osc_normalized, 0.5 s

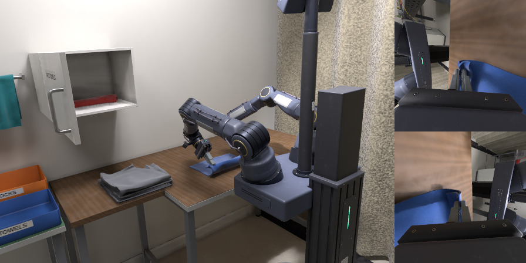R 450 -125 66, -79 -2 -62, -62 -1 79, 5. L 443 110 67, -79 -3 -61, 61 1 -79, 5. Base. Camera -726 942 665, 81 -52 -28, -55 -83 -6

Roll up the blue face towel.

[-0.113, -0.006, -0.030, 0.007, -0.304, 0.012, 0.89, -0.116, -0.011, -0.030, 0.014, -0.311, 0.003, 0.89, 0.000, 0.000, 0.000]
